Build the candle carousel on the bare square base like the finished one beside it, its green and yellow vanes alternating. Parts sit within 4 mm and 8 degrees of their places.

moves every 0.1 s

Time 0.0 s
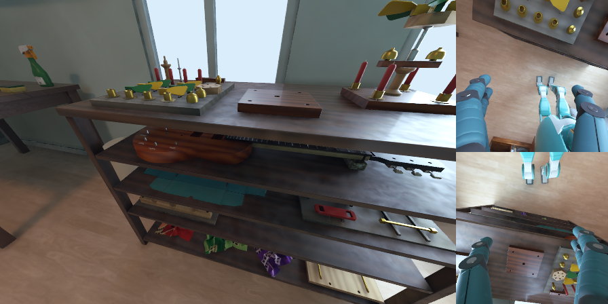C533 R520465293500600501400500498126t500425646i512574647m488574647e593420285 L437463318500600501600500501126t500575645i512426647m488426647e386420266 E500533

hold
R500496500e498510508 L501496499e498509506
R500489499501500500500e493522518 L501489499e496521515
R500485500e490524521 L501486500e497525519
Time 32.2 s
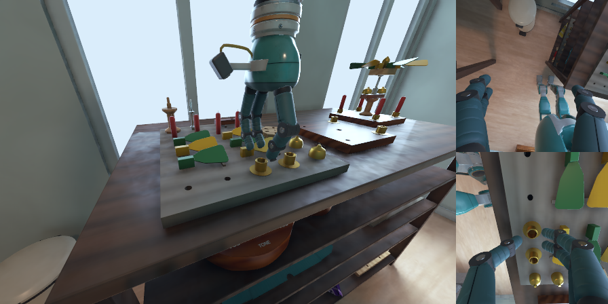C524 R515526311501600500462500593031t500475646i512524647m488524646e585447330 L398467270499600501582500557126t500575645i512426647m488426647e379443207 E465525

hold
hold
hold
hold
hold
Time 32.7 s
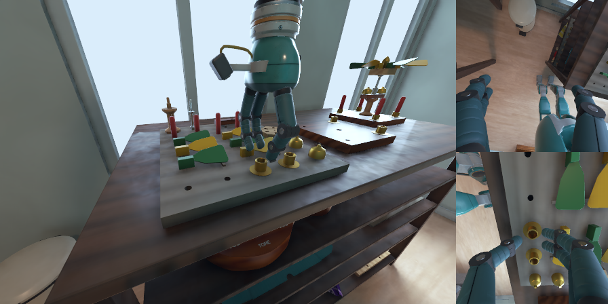C524 R515526311500600500462500593031t500475646i512524647m488524646e585447330 L397467270499600501582500557126t500575645i512426647m488426647e379443207 E465525

R500508500t500505500i500494500m500496500
R501516499
R501517499t500505500m500496500
R500512500t500505500i500494500m500496501
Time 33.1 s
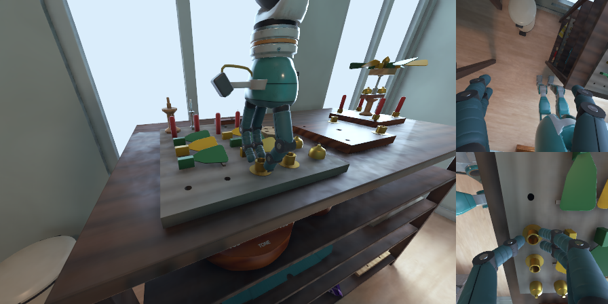C524 R516532311500600500462500593022t500480646i512518647m488520646e584449331 L397467270499600501582500557126t500575645i512426647m488426647e379443207 E465525

R500507500t500505500i500494500m500496500
Rt500505500i500494500m500495500
Rt500501500i500494500m500494500
Ri500499499
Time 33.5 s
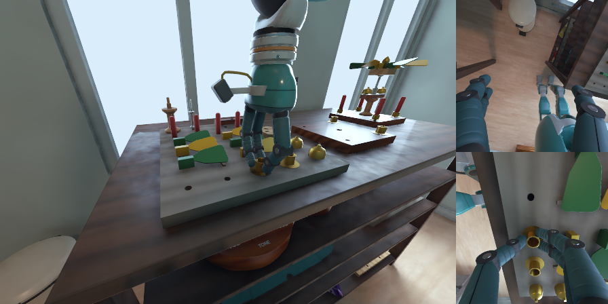C524 R516533311500600500462500593015t500483646i512514648m488515647e583450331 L397467270499600501582500557126t500575645i512426647m488426647e379443207 E465525

Rt500502499i500498499m500499500
Rt500508497i500495498m500498498
Rt500512495i500492497m500495497
Rt500511496m500494497
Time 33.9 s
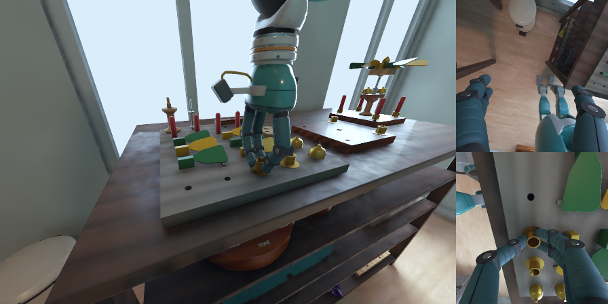C524 R516533311500600500462500593012t500485645i512513647m488514646e583450331 L397467270499600501582500557126t500575645i512426647m488426647e379443207 E465525

Ri500492497m500494498
Rt500508497
R500499500
R500493500
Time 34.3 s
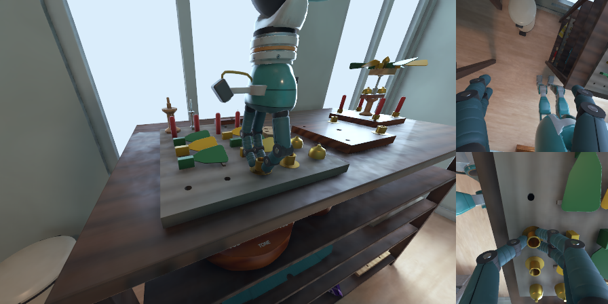C524 R516532311500600500462500593011t500486645i512513647m488514646e583450331 L397467270499600501582500557126t500575645i512426647m488426647e379443207 E465525

R501484501
R508475504
R518469509t500509497i500491497m500494498
R530473516t500510496i500490496m500493497
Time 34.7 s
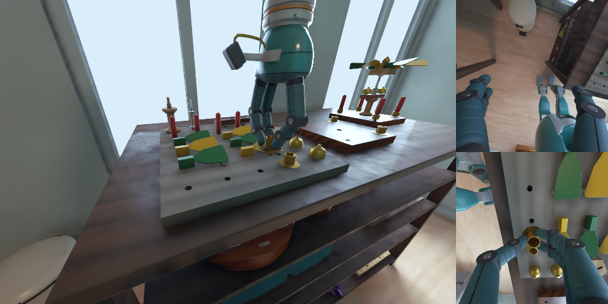C524 R521521314500600500462500593011t500486645i512513647m488514646e591446327 L397467270499600501582500557126t500575645i512426647m488426647e379443207 E465525

R540481521t500511496i500489496m500492497
R544488524t500512495m500491497
R545492525i500489496
R546495525
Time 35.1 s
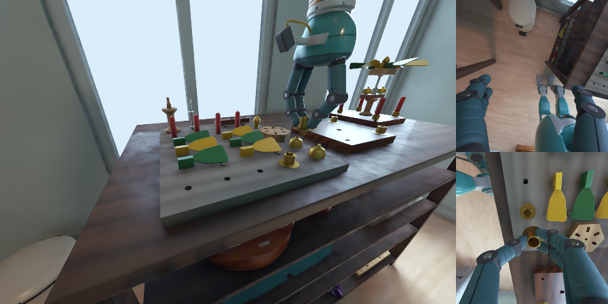C524 R540516324500600500462500593010t500486645i512513647m488514646e610443310 L397467270499600501582500557126t500575645i512426647m488426647e379443207 E465525

R546496525
R546496524
R545495525e518501471
R545496525e514503476
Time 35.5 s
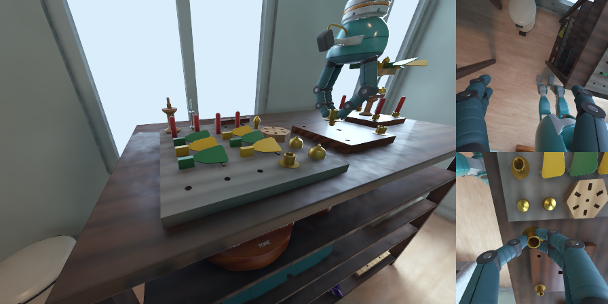C524 R560515335500600500462500593010t500486645i512513647m488514646e620442295 L397467270499600501582500557126t500575645i512426647m488426647e379443207 E465525

R545497525e511501479
R545501524e507499484
R542505523e505500489
R530511516
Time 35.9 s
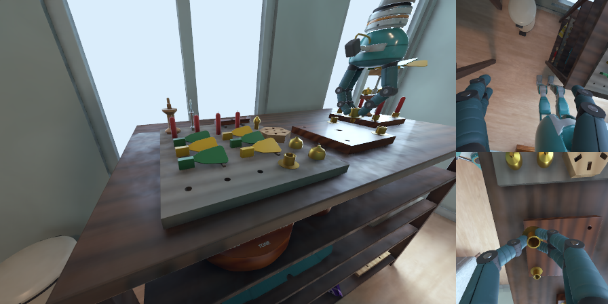C524 R579516345501600500462500593010t500486645i512513647m488514646e624442288 L397467270499600501582500557126t500575645i512426647m488426647e379443207 E465525

R515515509
R505511503
Rt500510497i500490497m500493498
Rt500508497i500491497m500494498
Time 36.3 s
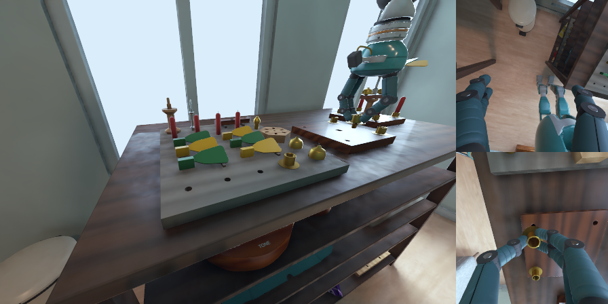C524 R582520346501600500462500593011t500486645i512513647m488514646e624442288 L397467270499600501582500557126t500575645i512426647m488426647e379443207 E465525

Ri500492497m500495498
hold
hold
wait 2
R499507500501500501500
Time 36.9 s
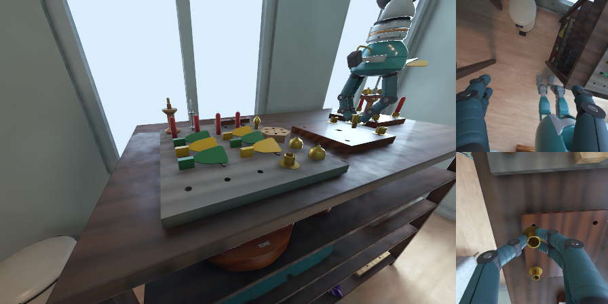C524 R581520346501600501462500593011t500485645i512513647m488514646e624442288 L397467270499600501582500557126t500575645i512426647m488426647e379443207 E465525

R498514499503500501500
R498517499
R499515500502500501500
R500511500
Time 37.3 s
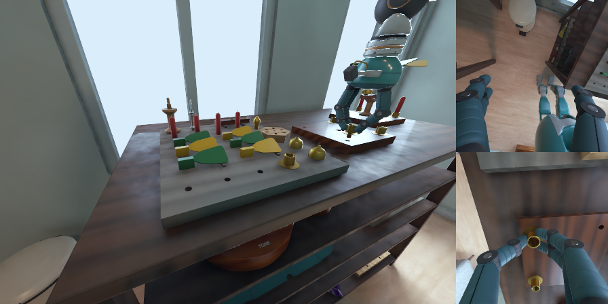C524 R581527346500600504462496592011t500485645i512513647m488514646e623442288 L397467270499600501582500557126t500575645i512426647m488426647e379443207 E465525

R501507500
R500505500
R500504500
R500504500
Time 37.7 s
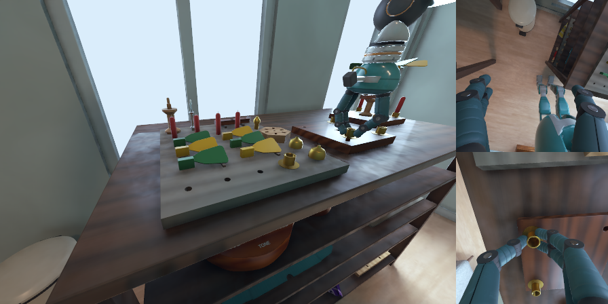C524 R581529346500600504462496592011t500485645i512513647m488514646e623442289 L397467270499600501582500557126t500575645i512426647m488426647e379443207 E465525

R500505500
hold
R500501500
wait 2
R500502500t500504498i500496498m500497499
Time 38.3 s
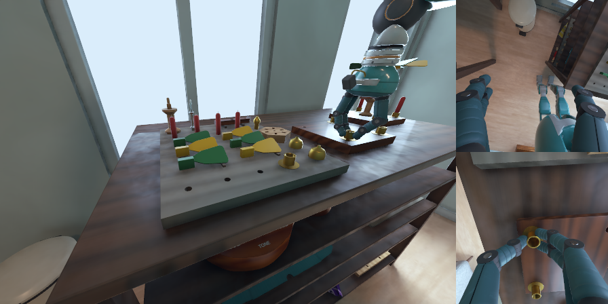C524 R581530346499600504462496592011t500485645i512513647m488514646e623442289 L397467270499600501582500557126t500575645i512426647m488426647e379443207 E465525

R500503500t500500499i500499500m500499500
R500503500t500499500i500502500m500502500
R500502500t500498500i500503500m500503500
Rt500497500i500504500m500504500
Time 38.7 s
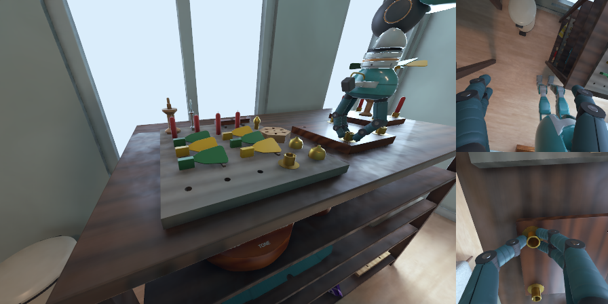C524 R581532346499600504462496592014t500484645i512515647m488515646e623442290 L397467270499600501582500557126t500575645i512426647m488426647e379443207 E465525

Rt500493500i500508500m500508500
Rm500506500
Rt500496500m500504500
R500499500t500497500i500504499m500503500
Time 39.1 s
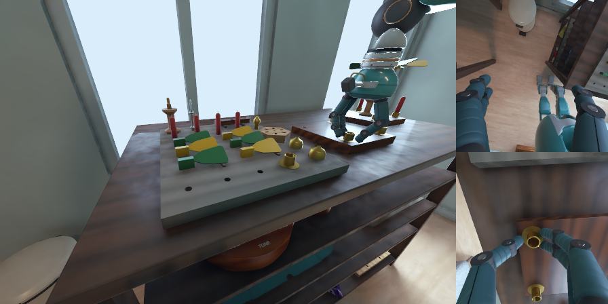C524 R581532346499600504462496592027t500477645i512522647m488522646e623442290 L397467270499600501582500557126t500575645i512426647m488426647e379443207 E465525

R499491499
R495482497
R482479490e502502496
R468481482499500499500e500503503
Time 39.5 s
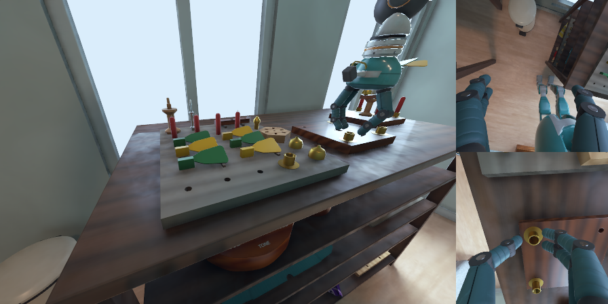C524 R577526344499600504462496592031t500476645i512524646m488524646e623442288 L398467270499600501582500557126t500575645i512426647m488426647e379443207 E465525

R459487477e496502511
R456492475498500500500
R455496474
R455497474
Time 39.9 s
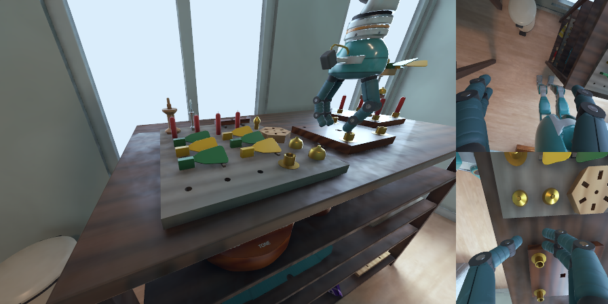C524 R559521334500600502462498593031t500475645i512524646m488524646e620442295 L398467270499600501582500557126t500575645i512426647m488426647e379443207 E465525

R455498474499500500500
R455499474498500500500
R456503475
R459507477
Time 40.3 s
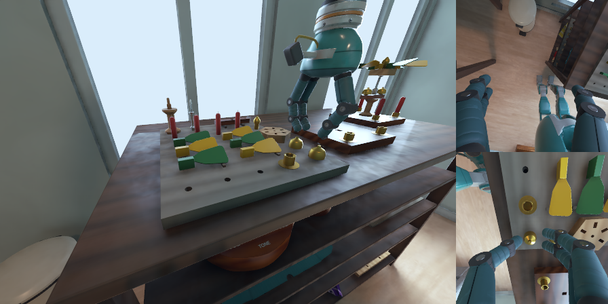C524 R539521322500600501462499592031t500475645i512524646m488524646e610443310 L397467270499600501582500557126t500575645i512426647m488426647e379443207 E465525

R470512483499500500500
R483515490
R494511496
hold
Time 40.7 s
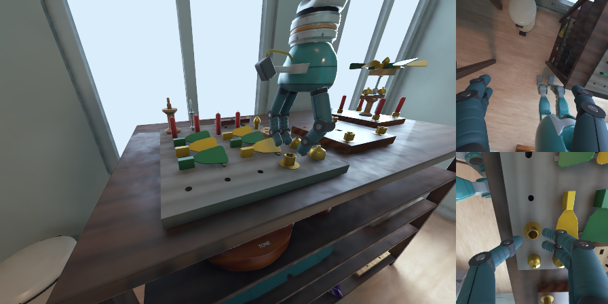C524 R530526317500600500462500592031t500475645i512524646m488524646e602445319 L398467270499600501582500557126t500575645i512426647m488426647e379443207 E465525

hold
hold
hold
hold
hold
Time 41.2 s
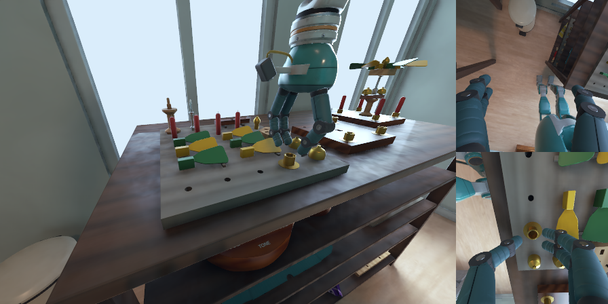C524 R531526317500600500462500592031t500475645i512524646m488524646e602445319 L397467270499600501582500557126t500575645i512426647m488426647e379443207 E465525

R500507500t500505500i500496500m500496500
R500515500
R500516499m500496500
R500512500t500505500i500496500m500496500
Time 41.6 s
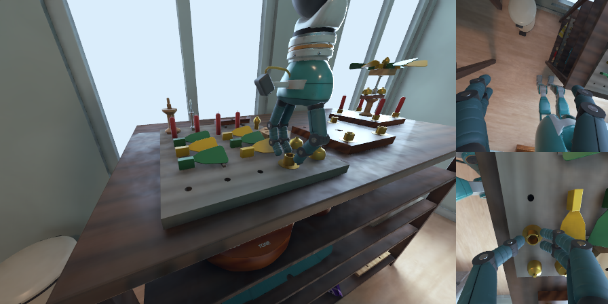C524 R530532317500600500462500592023t500480645i512521646m488520646e601447320 L397467270499600501582500557126t500575645i512426647m488426647e379443207 E465525

R500507500t500505500i500496500m500496500
Rt500505500m500496500
Rt500505500i500496500m500496500
Rt500499500i500496500m500496500
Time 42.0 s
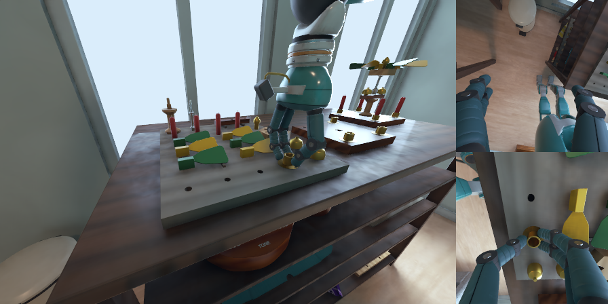C524 R530533317500600500462500592015t500484646i512517646m488516646e600447321 L397467270499600501582500557126t500575645i512426647m488426647e379443207 E465525

Ri500496500m500501500
Ri500496500m500501500
Ri500496500
Rt500504499i500499500m500497500
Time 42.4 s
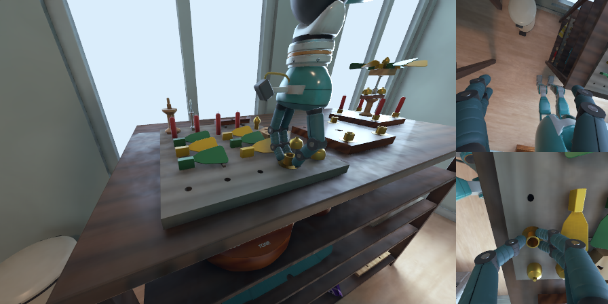C524 R530533317500600500462500592016t500482646i512514647m488517647e600447320 L397467270499600501582500557126t500575645i512426647m488426647e379443207 E465525

Rt500508498i500498499m500494499
Rt500508497
R500499500i500497498m500495498
R500493500t500507497i500495498m500494498
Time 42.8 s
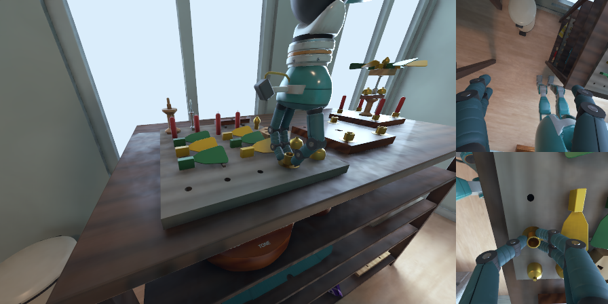C524 R531532317500600500462500592013t500485645i512514646m488516647e600447320 L397467270499600501582500557126t500575645i512426647m488426647e379443207 E465525

R501485501t500508497i500494497m500493497
R504476507i500494498
R509470516i500494498m500492497
R516472528t500510496i500493498m500491497
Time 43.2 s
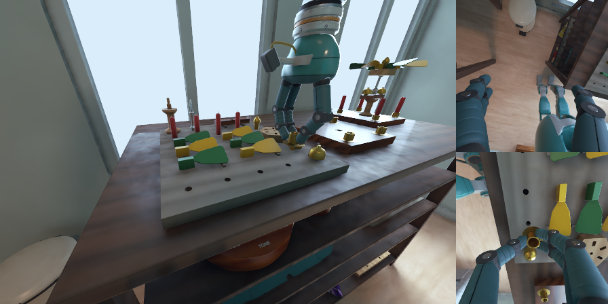C524 R533522322500600500462500592012t500485645i512513646m488515646e605444316 L398467270499600501582500557126t500575645i512426647m488426647e379443207 E465525

R522480537t500511496m500490497
R525488542t500512495i500492497m500490496
R525492544
R525494544m500489496
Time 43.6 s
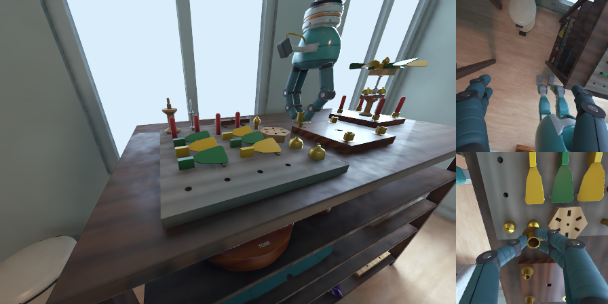C524 R544516341500600500462500593011t500485645i512513646m488515646e610443310 L397467270499600501582500557126t500575645i512426647m488426647e379443207 E465525

R525495544
R526495544501500500500
R526495544
R525496544
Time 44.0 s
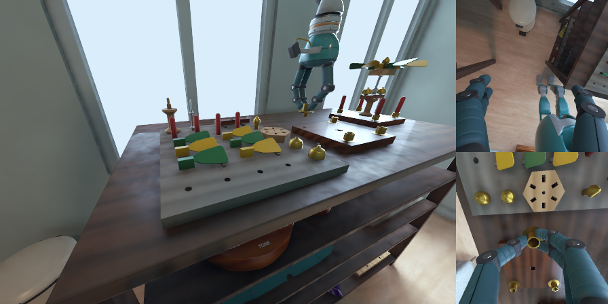C524 R556514360500600500462500593011t500485645i512513646m488515646e610443309 L398467270499600501582500557126t500575645i512426647m488426647e379443207 E465525

R525497544
R525501544
R523505541
R516512528
